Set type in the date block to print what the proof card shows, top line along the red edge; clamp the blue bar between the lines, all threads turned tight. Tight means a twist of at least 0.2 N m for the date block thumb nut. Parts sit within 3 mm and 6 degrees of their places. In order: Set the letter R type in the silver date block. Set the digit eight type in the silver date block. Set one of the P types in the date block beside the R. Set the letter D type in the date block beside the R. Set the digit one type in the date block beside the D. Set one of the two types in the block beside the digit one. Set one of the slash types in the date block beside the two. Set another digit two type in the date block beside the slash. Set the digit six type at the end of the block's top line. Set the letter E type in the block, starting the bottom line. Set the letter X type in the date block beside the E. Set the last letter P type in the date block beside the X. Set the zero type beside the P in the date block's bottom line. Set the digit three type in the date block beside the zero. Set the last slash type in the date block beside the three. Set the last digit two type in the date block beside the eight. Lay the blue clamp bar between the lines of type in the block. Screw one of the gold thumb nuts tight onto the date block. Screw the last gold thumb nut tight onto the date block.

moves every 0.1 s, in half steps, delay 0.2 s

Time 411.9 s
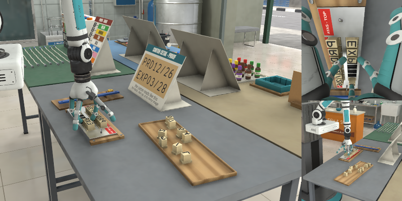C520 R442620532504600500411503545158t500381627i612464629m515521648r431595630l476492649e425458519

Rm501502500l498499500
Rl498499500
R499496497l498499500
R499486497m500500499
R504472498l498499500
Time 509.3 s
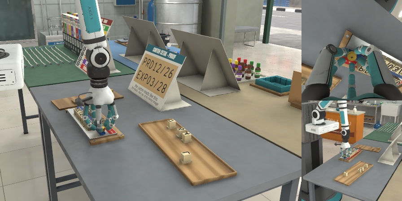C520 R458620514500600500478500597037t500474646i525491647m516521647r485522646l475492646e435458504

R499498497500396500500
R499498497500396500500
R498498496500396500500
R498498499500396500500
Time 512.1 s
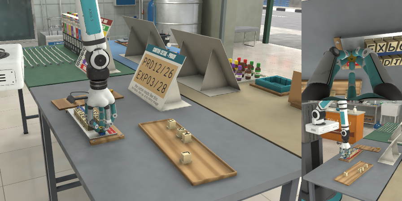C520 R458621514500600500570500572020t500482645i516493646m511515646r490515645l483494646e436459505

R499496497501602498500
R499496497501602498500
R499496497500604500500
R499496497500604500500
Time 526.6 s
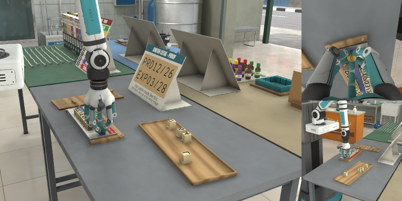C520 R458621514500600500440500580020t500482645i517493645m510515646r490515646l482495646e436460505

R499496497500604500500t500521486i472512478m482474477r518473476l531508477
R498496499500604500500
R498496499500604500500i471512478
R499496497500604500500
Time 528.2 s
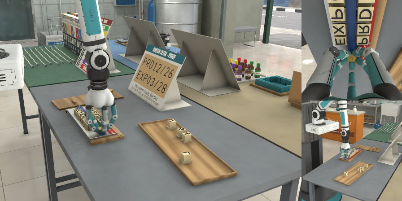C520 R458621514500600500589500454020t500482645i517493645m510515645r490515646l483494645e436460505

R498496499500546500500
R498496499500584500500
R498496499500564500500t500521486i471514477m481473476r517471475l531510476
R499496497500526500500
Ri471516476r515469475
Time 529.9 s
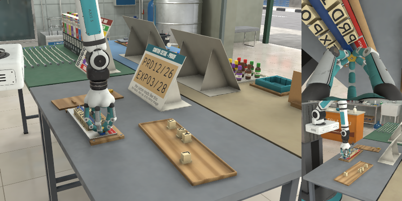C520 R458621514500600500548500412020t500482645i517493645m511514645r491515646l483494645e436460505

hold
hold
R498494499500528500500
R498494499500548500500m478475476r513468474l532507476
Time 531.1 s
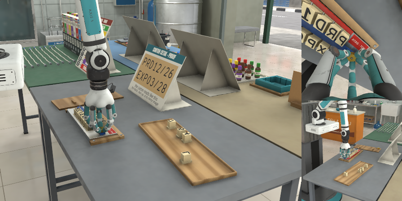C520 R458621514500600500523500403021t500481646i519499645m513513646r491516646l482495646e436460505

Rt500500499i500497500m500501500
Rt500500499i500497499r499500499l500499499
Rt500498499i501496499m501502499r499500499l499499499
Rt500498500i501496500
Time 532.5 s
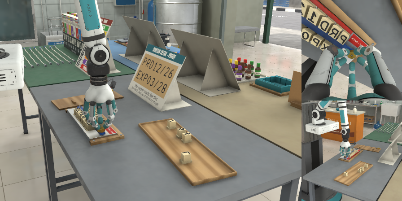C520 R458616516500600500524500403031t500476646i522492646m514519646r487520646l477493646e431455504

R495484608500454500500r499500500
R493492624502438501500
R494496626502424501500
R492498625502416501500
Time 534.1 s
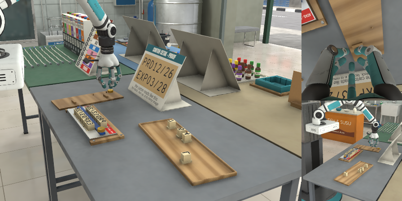C520 R453612622500600499556501583033t500475647i523492646m514520646r486520647l477493646e416485552

R495520574501464498500
R496522541503480499500
R499520516
R501510503
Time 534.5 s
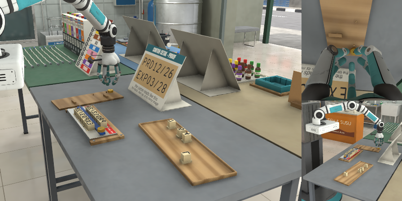C520 R452616639500600499529501596033t500475647i523492646m514520646r486520647l477493646e415502559

R499502497500500500500
hold
hold
hold
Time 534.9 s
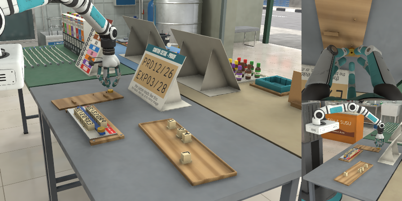C520 R452618640500600499528501596033t500475647i523492646m514520646r486520647l477493646e416504560

R499514497
R499530497
R501532496
R499522497
R498512496
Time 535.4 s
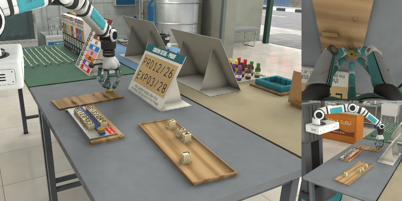C520 R452622640500600499528501596033t500475647i523492646m514520646r486520647l477493646e416508560

R498504496
R499500497
hold
hold
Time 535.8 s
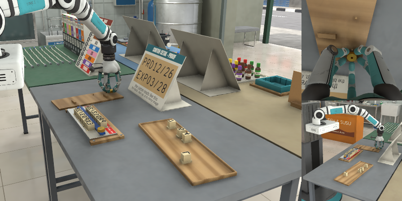C520 R452625640500600499528500596033t500475647i523492646m514520646r486520647l477493646e416509560

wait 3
R497498498
hold
R498498496
hold
hold
Rt500502500i499501500m500499500r501499500l501500500
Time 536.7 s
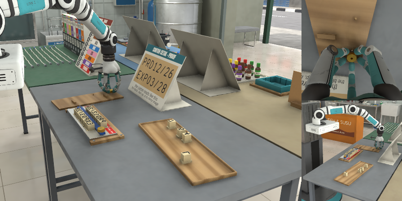C520 R452626640500600499528500596033t500475647i523492646m514520646r486520647l477493646e416509560

Rt500505500i496502500m498496500r503496500l504501500
Rt500505500
Rt500505500i496501500m497496500r503496500l504501500
Rt500505500i496501500m497496500r503495500l504501500
Rt500500499i496501500m500501500r500500499l504501500
Rt500500499i498501500m500501500r500500499l500499500
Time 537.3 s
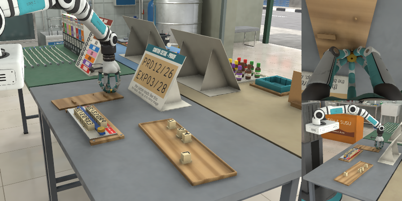C520 R452625640500600500528500596024t500481648i519494647m512517647r488517648l481494647e416509560

Rt500508496i492503495m494492495r507491494l509503495
Rt500515493i484505490m488484490r512483490l517505490
Rt500519490i478507485m485479485r516478484l523508485
hold
Rm485482486
Ri480507487l523506486
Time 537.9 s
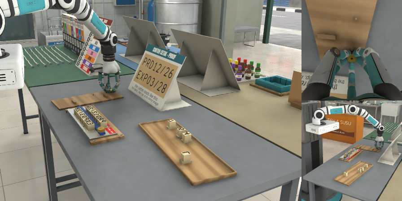C520 R452626640500600499528500596021t500482646i517494645m512515646r488515647l482495646e416509560

hold
R499494497
R499482497
R498468496
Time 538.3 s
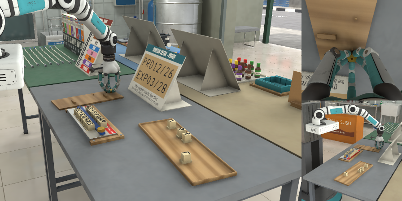C520 R452626640500600499528500596021t500483646i517495645m512515646r488516647l482495646e416509560

R497448493502494501500
R495438487500484500500
R489440473500464500500
R482452459500444500500
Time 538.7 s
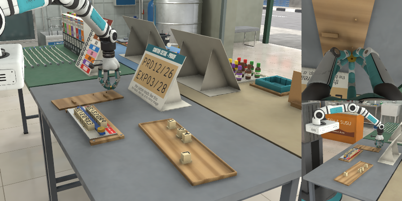C520 R452618639500600500525500597021t500483646i517495645m512515646r488516647l482495646e415500559

R478462444500424500500
R473470429500408500500
R469480418500400500500
R468490413500398500500m484483486l523505486
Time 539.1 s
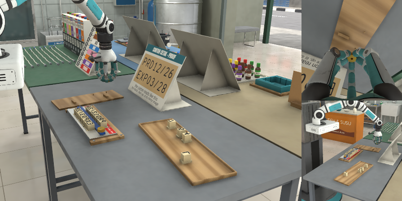C520 R448608629500600500478500598021t500483646i517495645m512515646r488516646l482495646e413483553

R466496411498396499500
R464496410498396499500
R466496411497396501500
R468496413497398501500
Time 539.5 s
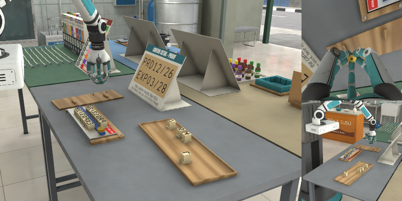C520 R441607611501600501416500554021t500483646i517495645m511515646r488515647l482494646e410470544

R466498414500400500500
R466498414500402500500
R470500419499406502500
R472502428497412501500i480505488r517480484l523506485
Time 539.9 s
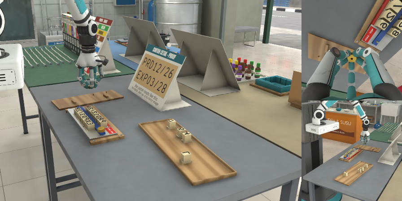C520 R433607590500600501404501472021t500483646i517495645m511515646r488515647l482494646e407460537

R477504438500434500500
R479504449500460500500
R486508467500476500500
R492510483500480500500
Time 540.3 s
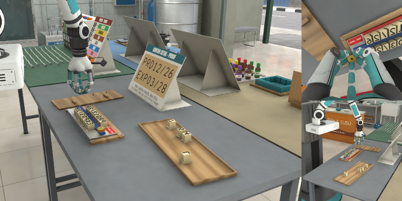C520 R429608577500600500428500431021t500483646i517494645m511515646r488515647l482494646e406456532

R498508492500488500500
hold
hold
hold
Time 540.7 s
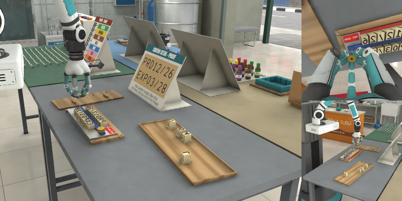C520 R427610574500600500437500423021t500483646i517494645m511515646r488516647l482494646e406456532

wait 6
R498512499
R498526499
R500532500
R501528498
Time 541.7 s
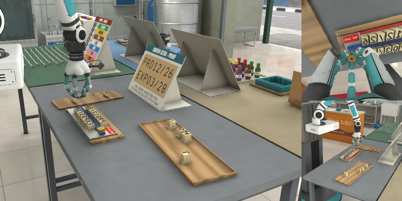C520 R427612574500600500436500423021t500483646i517494645m511515646r488516647l482494646e407458534

R498520496
R498514496
R499510497
R499508497t499516491m483483486l523507485
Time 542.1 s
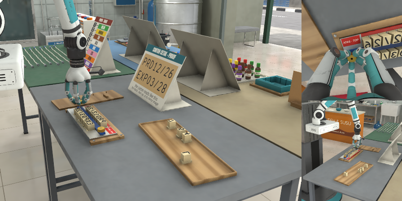C520 R427618574500600500436500423021t500483646i517494645m511515646r488516647l482494646e409462538

R498506499
R498506499
hold
hold
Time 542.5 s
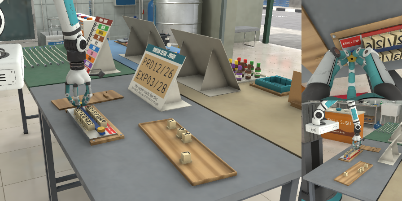C520 R427620574500600500436500423021t500483646i517494645m511515646r488516647l482495646e409464539

R499498497
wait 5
R501498498
hold
Rt499516491l524506485
hold
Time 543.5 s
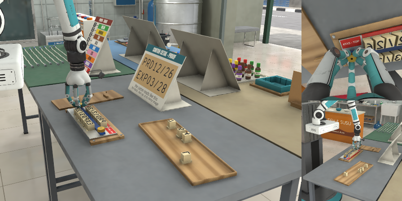C520 R427620574500600500436500423021t500483646i517494645m511515646r488516647l482495646e410464539

R499498497500512500500t499521487i475508483m480478480r520475478l529507479
R499498497500534500500t499522487i474508482m479477479r521474477l530508478
R501500498500560500500t499522487
R499498497500586500500t499522487l531508478
R499498497500600500500t499521487
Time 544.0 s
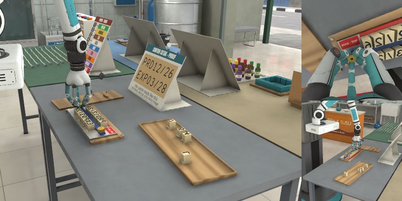C520 R428621574500600500419500441021t500483646i516495645m511515646r489516646l482495646e410464539

R499500497498604499500t499521486r521473476
R499498497498604499500t499521487i474508482r520473477
R499498497500604500500t499521487
R499498497501604498500t499521487
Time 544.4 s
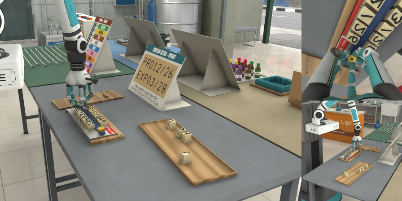C520 R427621574500600500403500523021t500483646i516495645m511515646r489516646l482495646e410464539

R499498497500604500500t499521487
R499498497500606500500t499521487m478477478l531507477
R499498497500606500500t499521487
R499498497500604500500t499521487
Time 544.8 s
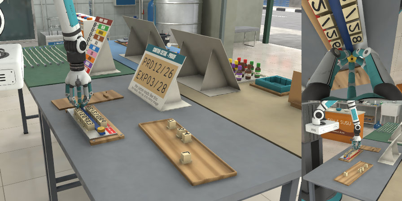C520 R427621574500600500440500580021t500483646i516495645m511515646r489516646l483495646e410464539

R499498497500604500500t499521487
R499498497500604500500t499521486r521473476
R499498497500604500500t499521487
R499498497500604500500t499521487
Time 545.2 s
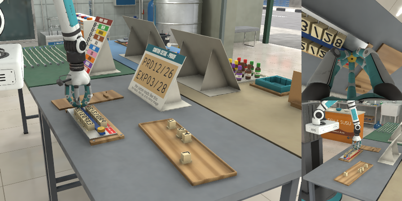C520 R427621574500600500515500599021t500483646i517495645m511515646r489516646l483495646e409464539

R499498497500606500500t499521486
R499498497500606500500t499521486
R501498498500604500500t499521487
R501498498500604500500t499521486
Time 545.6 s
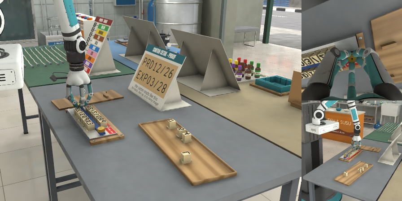C520 R427621574500600500581500559021t500483646i517495645m511515646r489515646l483495646e409464539

R499498497500604500500t499522487i474509482
R499498497500604500500t499522487
R501498498500604500500t499522487
R501498498501606498500t499522486
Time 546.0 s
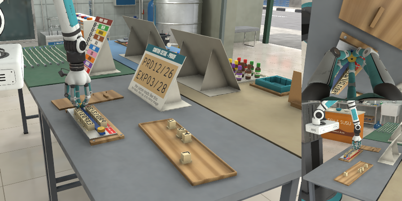C520 R427621574500600500599500484021t500483646i517494645m511515646r489515646l483495646e409464539

R501498498501606498500t499522486m478478479
R501498498500604500500t499522486
R501498498500604500500t499522486
R501498498500604500500t499522486r521474477
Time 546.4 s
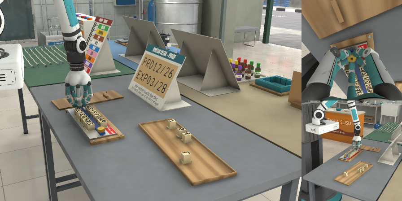C520 R427621575500600500558500418021t500483646i516494645m511515646r489515646l483494646e409464539

R501498498501604498500t499522486
R501498498501600498500t499522487
R499498497500566500500t499522486
Rt499522487
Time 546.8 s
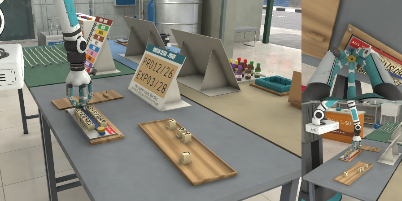C520 R427621575500600500484500401021t500483646i516495645m511515646r488515646l483494646e410464539

Rt498522486
Rt498522486
Rt499518490i479507487m483481484r518479483l525506483
Rt500507497i491503496m493492495r507491495l510503495
R499498497500496500500t500499500i500499500m500500501r500500501l500500501
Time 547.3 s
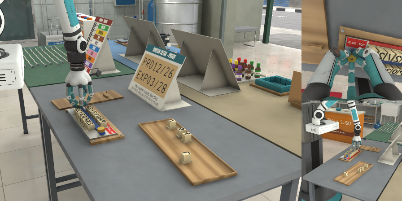C520 R427621575500600500474500403021t500483646i516495645m511515646r488515646l483494646e410464539

R499498497500492500500m500501500r500501500l499500500
R499500497500484500500t500499499i501500499r500500499
R499498497500452500500m500500499r500500499l500500499
R498494496501416498500t500498499i502499499m501502499r499502499l498500499
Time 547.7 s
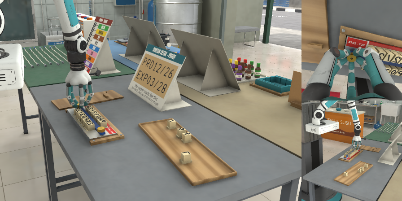C520 R427621574500600500480500402025t500480647i518494646m512517647r487517647l480494647e410464539

R498492496501400498500t500493500i506498500m504505499r498505499l494498499
R498494496500396500500t500492500i508497500m504505500r498506499l493498499
R499496497500396500500t500495501i506498501m503503501r498504500l495498501
R498498499500396500500i503499501l499499501
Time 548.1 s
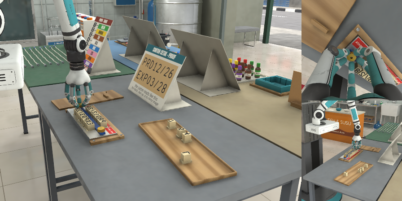C520 R427620574500600500556500417036t500473646i524492645m515521646r485521646l475492645e409463539

R498498499500396500500i500500501
R499498497500396500500
R499498497500396500500
R499498497500396500500
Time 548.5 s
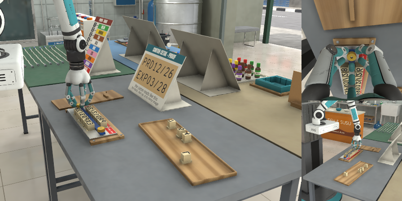C520 R427620574500600500596500472038t500473647i526492646m515521647r484522646l475491646e409463538

R498498499500396500500
R499498497500396500500
R499498497500396500500
R499498497500396500500
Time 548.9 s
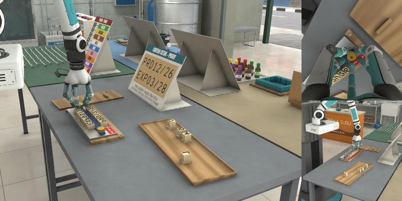C520 R427620574500600500587500548038t500473647i525492646m515521647r484522646l475491646e409463538

R498498499500396500500
R498498499500396500500
R499498497500396500500
R499498497500396500500
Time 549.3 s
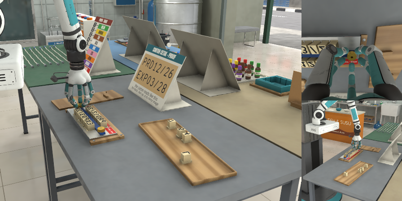C520 R427620574500600500527500596038t500473647i525492646m515521647r484522646l475491646e409463538

R499498497500396500500
R498498499500396500500
R498498499500396500500
R499498497500396500500
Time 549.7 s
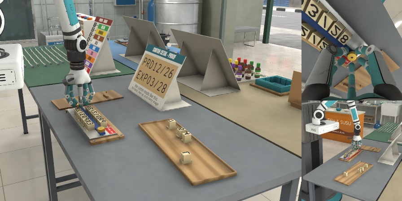C520 R427620574500600500451500587038t500473647i525492646m515521647r484522646l475491646e409463538

R499498497501396498500
R499498497501396498500
R497498498500396500500
R497498498500396500500
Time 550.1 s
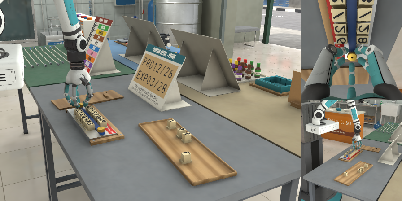C520 R427620574500600500404500527038t500473647i525492646m515521647r484522646l475491646e409463538

R499498497500396500500
R499498497500396500500
R499498497500396500500
R499498497500420500500
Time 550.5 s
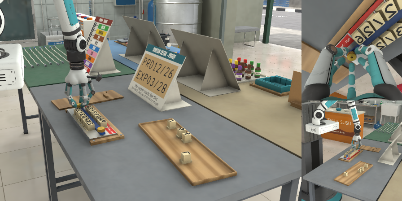C520 R427620574500600500413500451038t500473647i525492646m515521647r484522646l475491646e409463539

R499498497500462500500
hold
hold
R498502499t500503500i499500500m499498500r501499500l501501500
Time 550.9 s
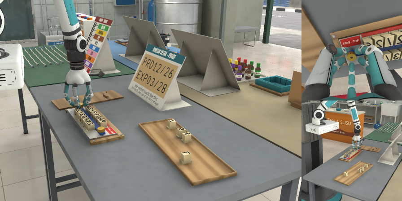C520 R427620574500600499437500423038t500473647i525492646m515521647r484522646l475491646e409463539

R498506499502504501500t500506500i495501500m497496500r503496500l504502500
R499504497502512501500m497496500
R499500497501522498500t500506500m497496500r503496500l504502500
R499498497501552498500t500506500i495502500m497495500r503496500l505501500
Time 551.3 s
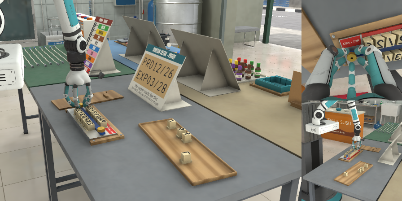C520 R427621574499600500433500425030t500478647i522493647m514519647r486519646l477493646e410464539

R498498499500584500500t500506500i495502500m497495500r503496500l504501500
R499498497500600500500t500500499m498497500r503496500l505501500
R499498497500602500500t500504498i497501499m497497498r501497499l503501499
R498498499500602500500t500514492i484505490m489485489r509486490l516505491
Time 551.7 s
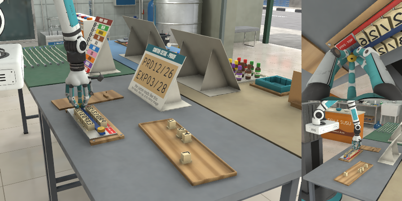C520 R427621574500600500404500471024t500481648i519494647m512516648r488517647l481494647e410464539

R498498499500602500500t500523487i473509481m482476480r516476481l527509481
R498498499500602500500t500527482i467511474m478471473r520472474l532510474
R498498499500602500500i469510476r519472476l531510476
R498496499500602500500t500526483m479472475
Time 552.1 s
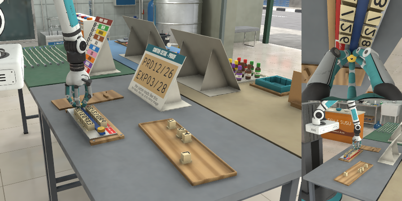C520 R427621574500600500411500546020t500482647i517495646m511514647r490516646l483494646e410464539

R498496499500604500500r517472476l530510477
R498496499500604500500
R499496497501602498500
R501496498501602498500
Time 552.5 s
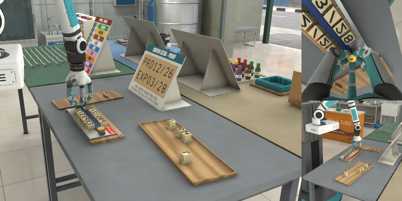C520 R427621574500600500469500595020t500483647i517495646m511514646r490516646l483494646e410464539

R501496498500602500500
R501496498500602500500
R501496498500602500500
R499496497501602498500
